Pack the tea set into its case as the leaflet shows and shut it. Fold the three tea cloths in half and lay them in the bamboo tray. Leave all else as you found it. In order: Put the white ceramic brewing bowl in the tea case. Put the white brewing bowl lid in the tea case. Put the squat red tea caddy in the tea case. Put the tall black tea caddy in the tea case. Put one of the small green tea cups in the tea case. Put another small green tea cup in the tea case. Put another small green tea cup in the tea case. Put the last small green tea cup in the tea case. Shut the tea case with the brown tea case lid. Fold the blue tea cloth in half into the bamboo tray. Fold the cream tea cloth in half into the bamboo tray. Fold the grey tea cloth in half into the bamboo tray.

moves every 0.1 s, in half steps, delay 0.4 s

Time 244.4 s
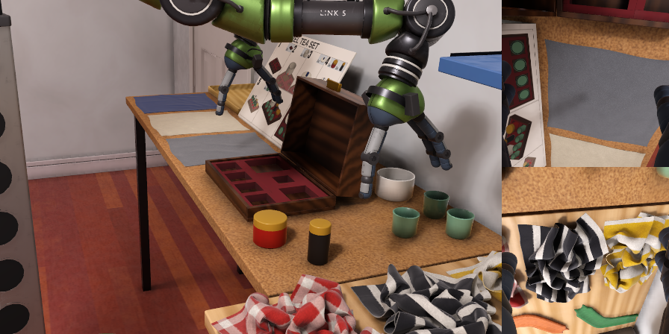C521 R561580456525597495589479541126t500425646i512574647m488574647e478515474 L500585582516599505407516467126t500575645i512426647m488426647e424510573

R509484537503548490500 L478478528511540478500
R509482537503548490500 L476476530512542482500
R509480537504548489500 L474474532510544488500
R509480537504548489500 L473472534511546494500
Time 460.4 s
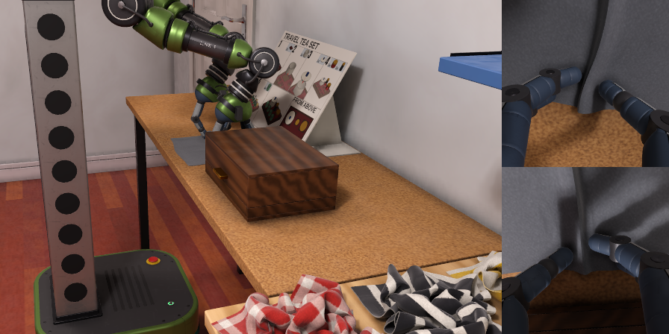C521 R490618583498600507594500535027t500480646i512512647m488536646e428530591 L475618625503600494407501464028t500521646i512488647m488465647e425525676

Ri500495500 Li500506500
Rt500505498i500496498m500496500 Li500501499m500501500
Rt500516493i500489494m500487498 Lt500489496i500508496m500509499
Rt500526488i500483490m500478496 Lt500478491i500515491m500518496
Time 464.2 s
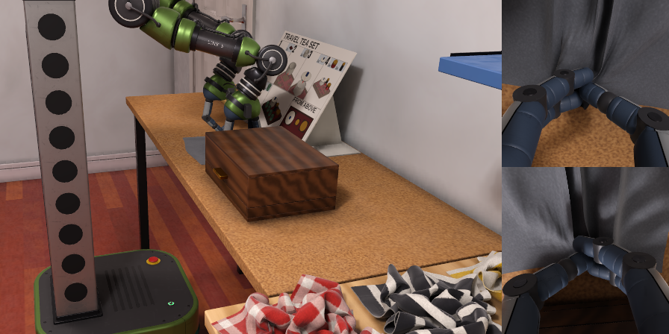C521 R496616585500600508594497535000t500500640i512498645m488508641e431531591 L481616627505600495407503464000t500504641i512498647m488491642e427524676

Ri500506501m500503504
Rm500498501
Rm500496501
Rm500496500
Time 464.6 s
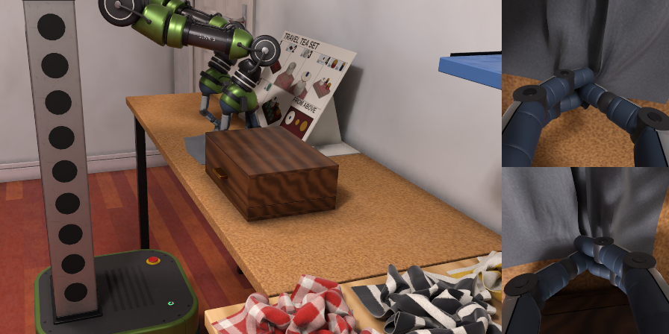C521 R495612585505599510593491535000t500498642i512499647m488511644e426530591 L480612627510599496407508464000t500504641i512498647m488491642e422526678

Rt500495502m500495500
Rt500492502i500505501m500497500
R498500502t500483502i500514501m500506500
R497502505498500502500t500479502i500516500m500515500
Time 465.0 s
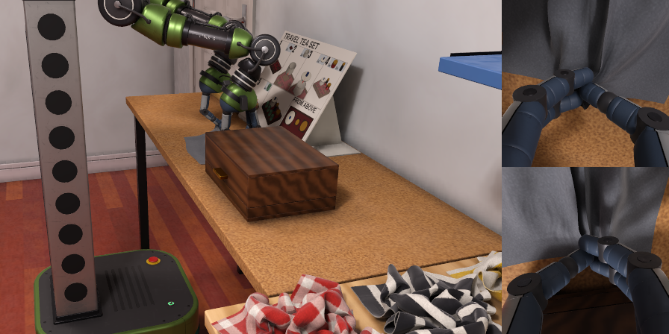C521 R495612585506599510593491535000t500499643i512503646m488510647e426530591 L480612627511599497407509464000t500504641i512498647m488491642e422526678

R497506505t500483501i500517500
R497508505499500504500t500490500m500509500
R497510505499500504500
R497512505497500505500t500499500i500502500
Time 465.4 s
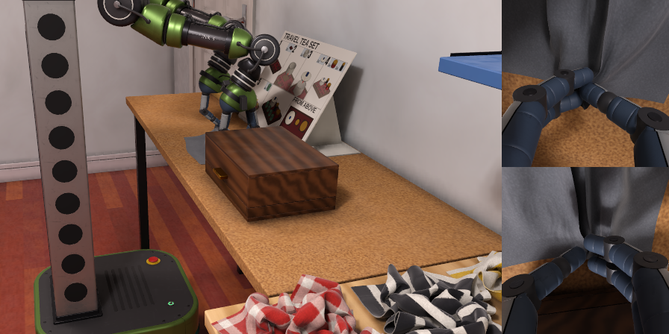C521 R495612585506599510593491535006t500488645i512510647m488511647e426530591 L480612627511599497407509465000t500504641i512498647m488491642e422526678

R498512502
R498512502499500504500t500501500
R498512500499500504500
R498512500499500504500
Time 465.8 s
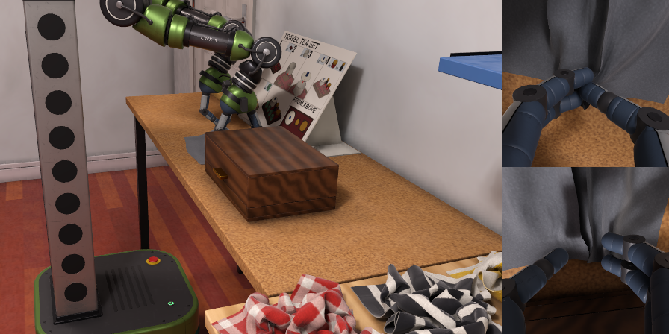C521 R495613585504599509593493535031t500475646i512523647m488522647e427530591 L480612627511599497407509464000t500504641i512498647m488491642e422526678

R498512500499500504500
R498512502499500504500
R498512502499500504500
R498512502499498504500
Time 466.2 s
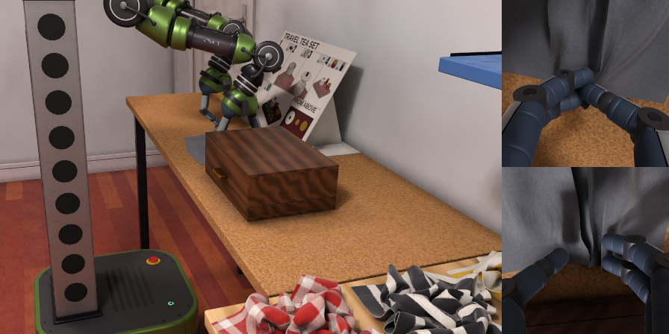C521 R495615586501600508594496535030t500476646i512524647m488523647e429531591 L480612627511599497407509464000t500504641i512498647m488491642e422526678

hold
hold
Rm500501500
R496502501
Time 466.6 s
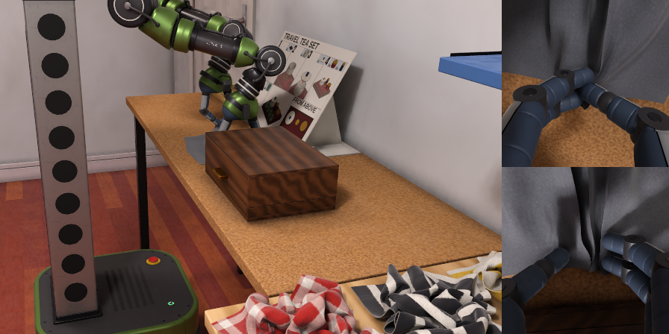C521 R495617586499600507594498535030t500476646i512524647m488523647e431531591 L480612627511599497407509464000t500504641i512498647m488491642e422526678

hold
Rm500501501
Rt500498500i500501500m500503501
R498502502t500490500i500510500m500513501
R502502502t500485500i500514500m500521501
R505502503t500487500m500523500
R509502505t500490500i500509499m500522500
R509502507t500497500i500504500m500519500
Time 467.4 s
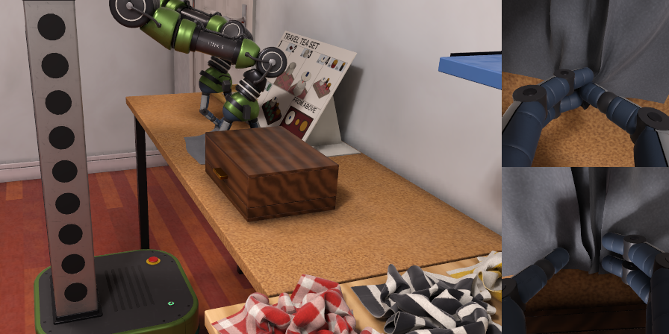C521 R495618586498600507593500536031t500476646i512524647m488523646e432531591 L480612627511599497407509464000t500504641i512498647m488491642e422526678

R511500506m500515500
R509500505m500511501
R509500505t500504500i500496500m500497501
R507500505t500510499i500492499m500488501
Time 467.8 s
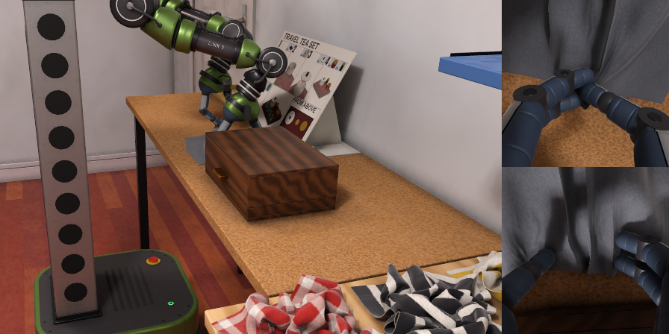C521 R495618586498600507593500536059t500461646i512537647m488537646e433531591 L480612627511599497407509465000t500504641i512498647m488491642e422526678

R507502505t500516497i500487498m500484499
R505502503m500485499
Rt500507499
Rt500501501i500497500m500491500
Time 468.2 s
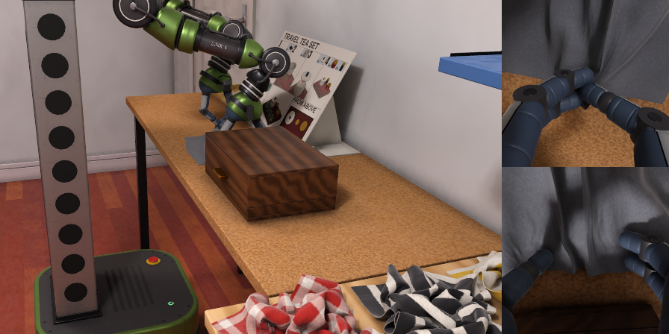C521 R497618586498600507593500536065t500460646i512539647m488545646e434531590 L480612627511599497407509464000t500504641i512498647m488491642e422526678

Rt500493503i500504502m500497501
Rt500485502i500513501m500506501
Ri500512501m500507501
Rt500491500m500508501
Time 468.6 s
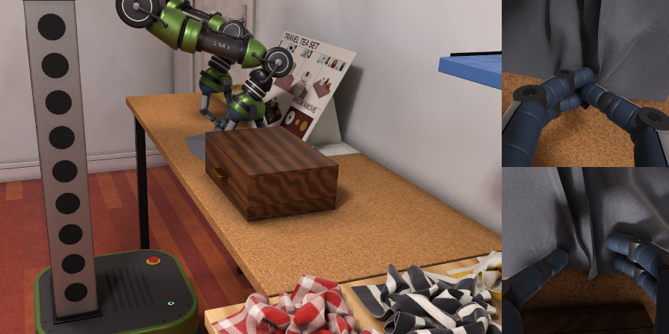C521 R499618587498600507593499536037t500476643i512526645m488533646e435531590 L480612627511599497407509464000t500504641i512498647m488491642e422526678

Rt500495500m500508501
Rt500498500
Rm500508501
Rt500501500m500509501
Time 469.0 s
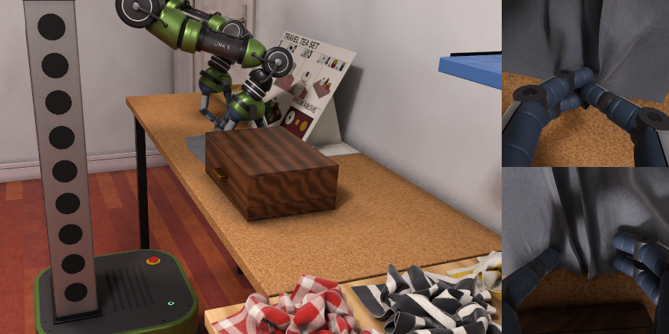C521 R498618587498600507593499536050t500466646i512533647m488534646e435531590 L480612627511599497407509464000t500504641i512498647m488491642e422526678

R498500500t500507500i500493500m500496501
R498496500t500512500i500488500m500490501
R498492500t500512500i500488500
R494490501t500509498i500493499m500491499
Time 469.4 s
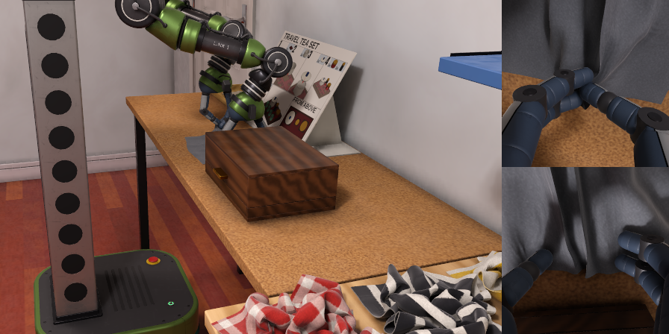C521 R498618587498600507593499536059t500460646i512538647m488535646e435531590 L480612627511599497407509465000t500504641i512498647m488491642e422526678

R494488499t500502500i500498500m500497500
R492490499t500506499i500495499m500494499
R492492497t500514496i500488497m500488497
R490496497t500500501i500499500m500499500
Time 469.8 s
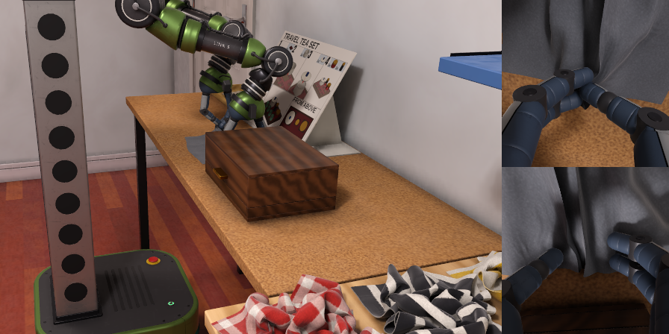C521 R498618587498600507593500536039t500472646i512527647m488528647e435531590 L480612627511599497407509464000t500504641i512498647m488491642e422526678

Ri500503501
R492500499t500492502
R492502499i500503501
R492504499
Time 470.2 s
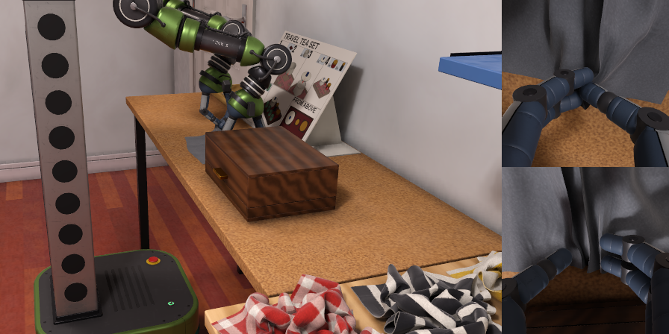C521 R497616587498600507593500536021t500482643i512519645m488519645e434531590 L480612627511599497407509464000t500504641i512498647m488491642e422526678

R492504499m500501500
R494506501
R496508501
R498508500
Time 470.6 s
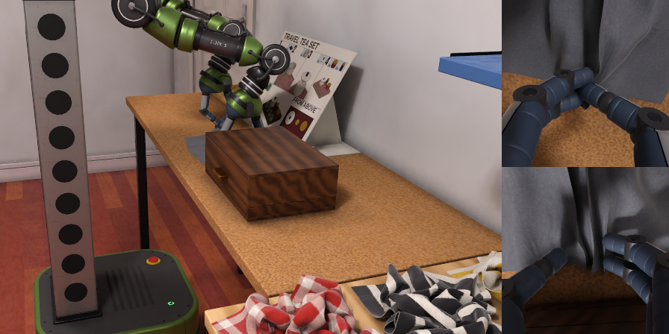C521 R496616586498600507593500536033t500474645i512524647m488524647e433531591 L480612627511599497407509464000t500504641i512498647m488491642e422526678

R498506500
Ri500501500
hold
R496502501
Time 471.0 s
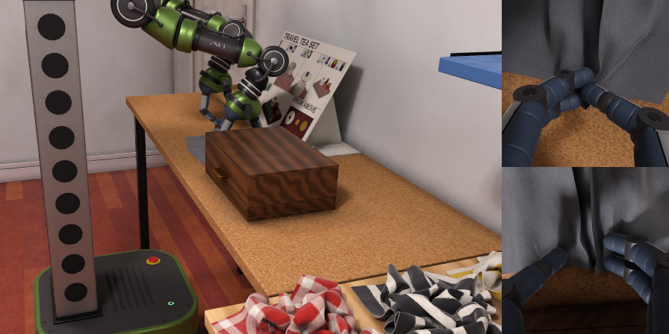C521 R495618586497600507593500536034t500474645i512525647m488525647e433531591 L480612627511599497407509464000t500504641i512498647m488491642e422526678

hold
Rm500501500
Rm500501501
Rt500505500i500495500m500496501
hold
Ri500495500m500495500
Rt500505500i500495500m500494500
Ri500495500
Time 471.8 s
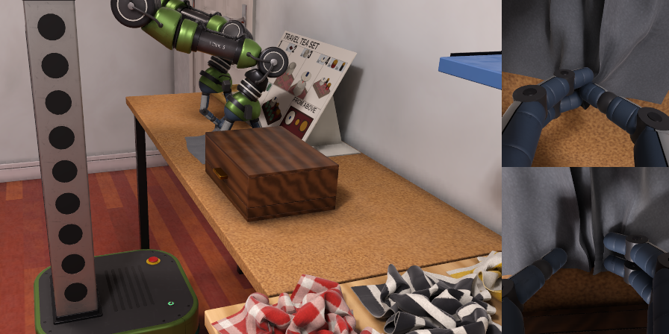C521 R496618586498600507593499536034t500474645i512525647m488525646e433531591 L480612627511599497407509464000t500504641i512498647m488491642e422526678

Rt500505500i500494500m500499500
Rt500505500i500494499
Rt500505500i500494499
Rt500505500i500494499
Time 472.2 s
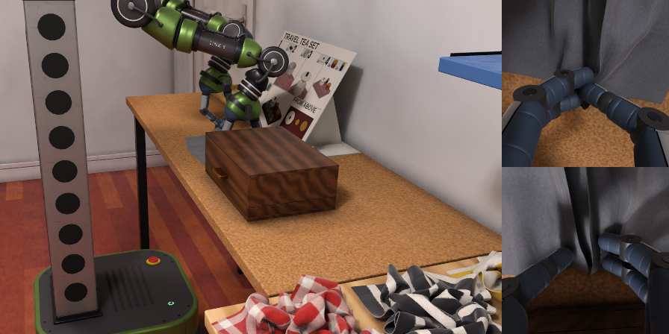C521 R496618586498600507593499536024t500480645i512520647m488522647e433531591 L480612627511599497407509464000t500504641i512498647m488491642e422526678

Rt500505500i500494500
Rt500505500i500494500
Rt500505500i500493499
Rt500505500i500492499
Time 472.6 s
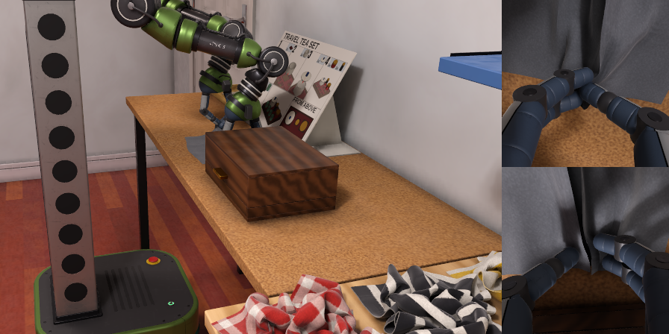C521 R496618586498600507593499536017t500485645i512516647m488523647e433531591 L480612627511599497407509464000t500504641i512498647m488491642e422526678

Rt500505500i500492499
Rt500505500i500493499
Ri500497499
Rt500509495i500489495m500492498
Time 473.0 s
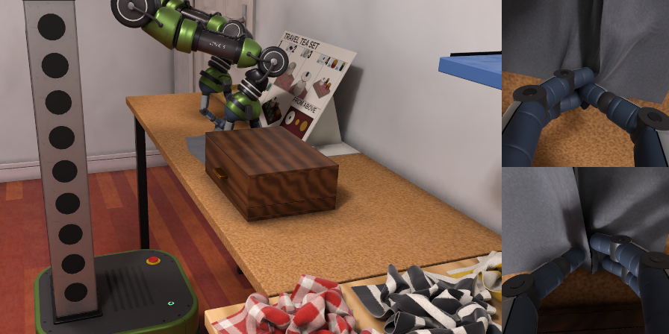C521 R496618586498600507593499536009t500492645i512512648m488523647e433531591 L480612627511599497407509464000t500504641i512498647m488491642e422526678

Rt500519489i500480491m500483495
Rt500526482i500473486m500477491
Ri500474487
Rt500523484m500484493
hold
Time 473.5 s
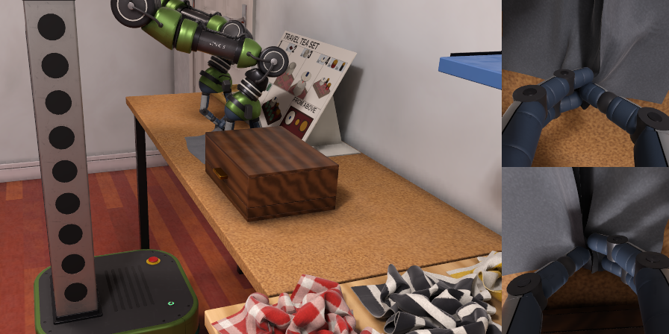C521 R496618586498600507593499536003t500496646i512510648m488521647e433531591 L480612627511599497407509464000t500504641i512498647m488491642e422526678

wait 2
R496494499500502498500 L498496500500500498500
R496484499501502494500 L498492502501500496500
R496470499504502487500 L498484502501500494500
R498456500505500481500 L498478502503500493500
R500448502507500477500 L498472502503500490500
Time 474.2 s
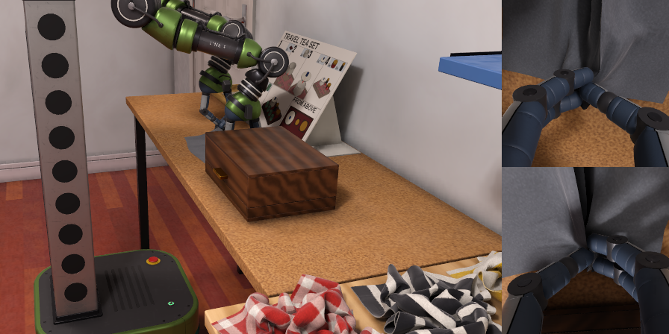C521 R496618586498600507593499536000t500499644i512510647m488514644e433531591 L480612627511599497407509464000t500504641i512498647m488491642e422526678

R505444503509500476500 L501468504504500487500
R509444505509500476500 L507462505506498483500
R513444506509500476500 L515458506507498481500
R517446508507502479500 L518456510507498479500
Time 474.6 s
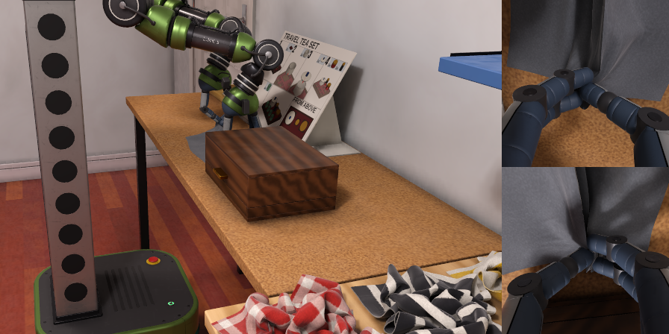C521 R496613586505599509593492535000t500499644i512509647m488513644e428531591 L480609627514599498407512465000t500504641i512498647m488491642e420527679

R520448509507502481500 L520454511507500481500
R522448513507502481500 L522454513507500481500
R522450515508500483500 L522454515508500483500
R525450517506500483500 L522452515506500483500
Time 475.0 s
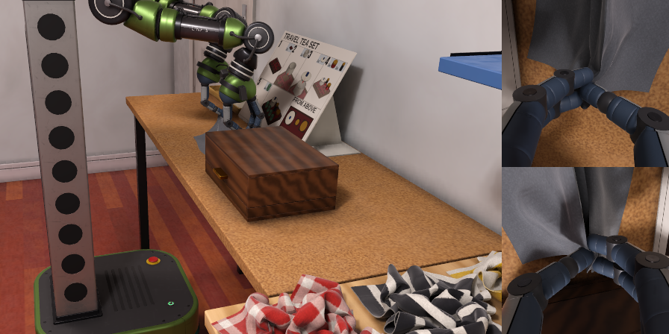C521 R497606587516598514592480534000t500499643i512509647m488513644e420530592 L482604628521598501409520464000t500504641i512498647m488491642e416528681

R523452519506500483500 L523452517506500483500
R520454523506500485500 L522454523506498485500
R516456528506500487500 L516456528506498487500
R512460529504500489500 L513462531504498489500
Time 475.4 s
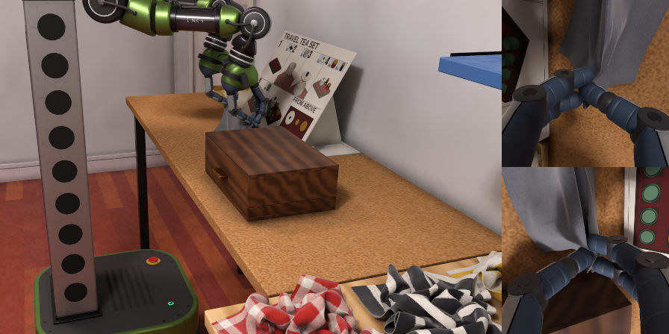C521 R501598588526595517589469533000t500499643i512509647m488513644e417529592 L486597629531595505411531465000t500504641i512498647m488491642e414529682

R510466527503500492500 L508468529503500492500
R505478521503500493500 L505478521503500493500
R502488512
hold
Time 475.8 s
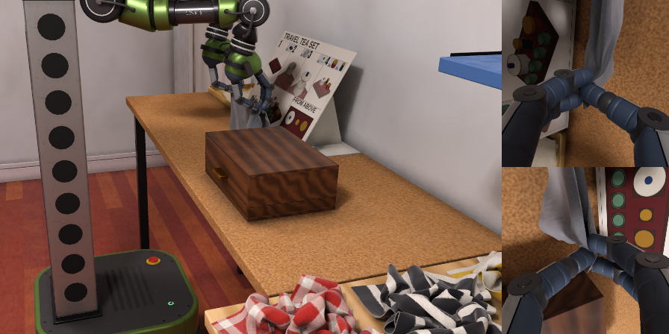C521 R506589592535592521586460531000t500499643i512509647m488513644e415529592 L490589633540591508415540466000t500504640i512498647m488491642e412529684

Rt500522485
hold
hold
hold
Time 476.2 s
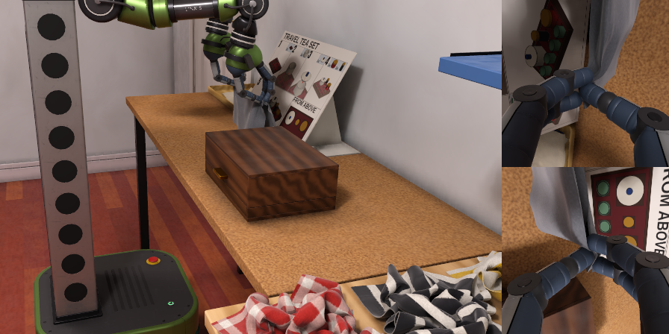C521 R507586596537590522585457531000t500499643i512509647m488513644e415528591 L491586636543590509416543467000t500503640i512498647m488491642e410529685

hold
R496498503 L496498503
hold
hold
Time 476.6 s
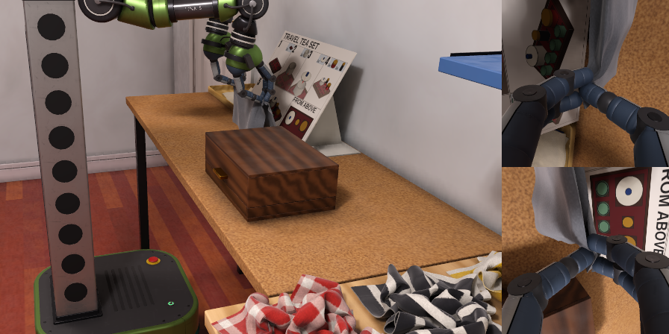C521 R507586596538590522585457531000t500499643i512509647m488513644e414528591 L491585636543590509416543467000t500503640i512498647m488491642e410529685

L496500501
hold
R498498500
hold
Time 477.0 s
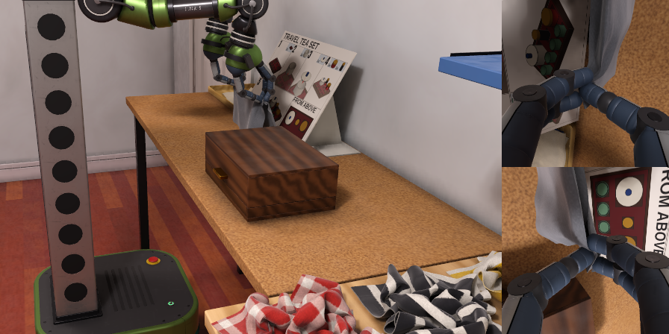C521 R507586596538590522585457531000t500499643i512509647m488513644e414528591 L491585637543590509416543467000t500503640i512498647m488491642e410529685

R498496502 L496498503
R496492513500500498500 L496492513500500498500
R496486527501500496500 L496486527
R492478544501502494500 L494478543501500494500
R490474556503500493500 L492474558503500493500
R486472571503500492500 L486472573503500492500
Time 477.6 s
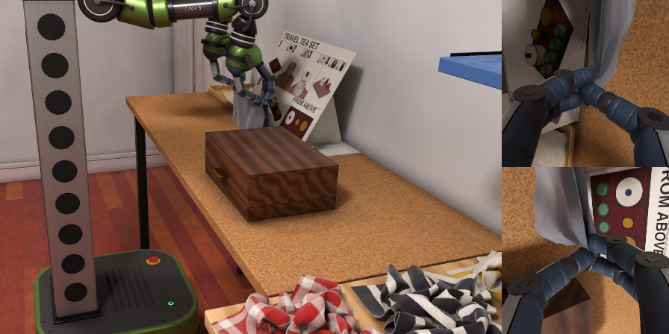C521 R507586596538590522585457531000t500499643i512509647m488513644e414528591 L491586637543590509416543467000t500503640i512498647m488491642e410530685

R482476582503500492500 L482476583503500492500
R477480588503500492500 L475482589503500492500
R471486591 L471486591
R469490591503500495500 L469490593503498495500
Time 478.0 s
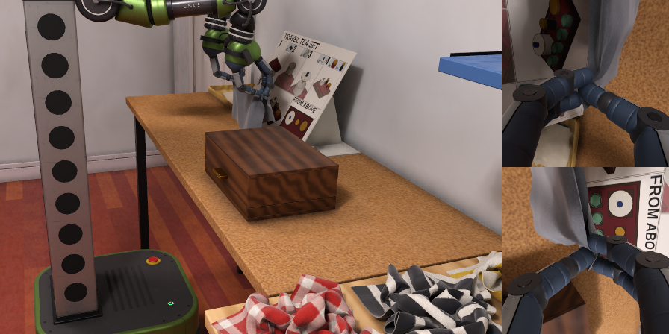C521 R506583601540589522584455530000t500499643i512509647m488513644e412528589 L490583642545589510417545467000t500503640i512498647m488491642e407530688

R469492593503500495500 L469492593503498495500
R467494594 L469494593
R467496594504500497500 L467496592503500495500
R467496592504500497500 L467496592
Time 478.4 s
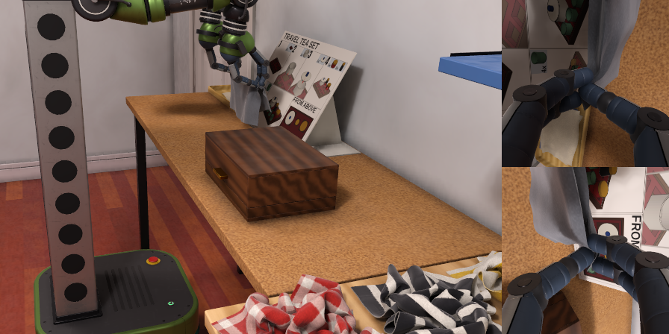C521 R503580615544587523582451530000t500499643i512509647m488513644e410527583 L487580656548587511419549467000t500503640i512498647m488491642e398531694

R465498592503500495500 L465496592501500496500
R465498592 L465496592501500496500
R465498592 L463498592
R465496592502500498500 L465498590
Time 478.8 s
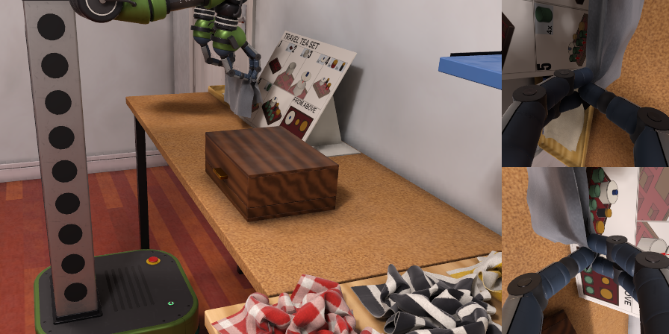C521 R498579629546586524581449529000t500499643i512509647m488513644e413527577 L483579670550586512420551468000t500503640i512498647m488490642e387530697

R465498592 L465498590504498497500
R465498592502500498500 L465498590
R465498592 L465498590
R463498590 L463498592502500498500
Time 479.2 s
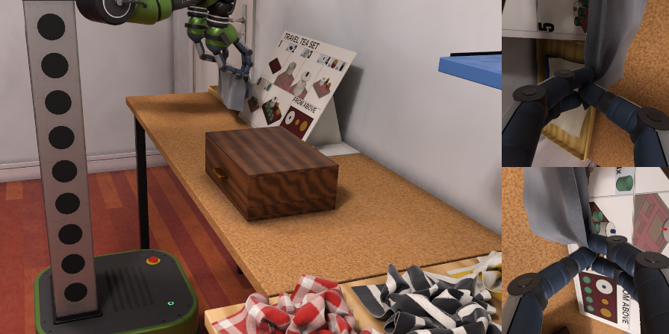C521 R493579644547585524580447528000t500499643i512509647m488513644e420528574 L477578685552585512421553468000t500503640i512498647m488490642e377529697

R463498590502498500500 L463498590502500498500
R465498590502498498500 L463498590
R465498590 L465498590502500498500
R466498586 L466500586
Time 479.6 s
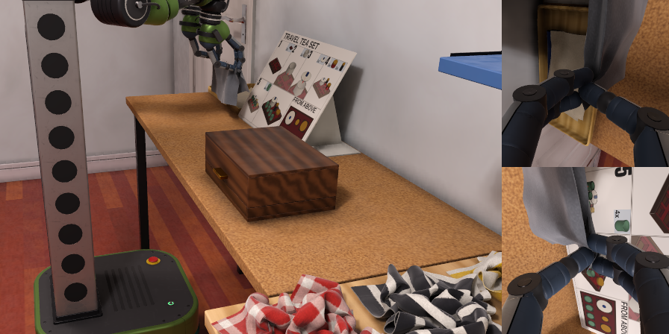C521 R487578659549584524579446528000t500499643i512509647m488513644e428530578 L472578700553584513422554468000t500503640i512498647m488490642e370527692

R469498579502500500500 L469500579502498498500
R472498571 L472500571
R474498560502500500500 L476498560t500484491
R479498550 L481498547
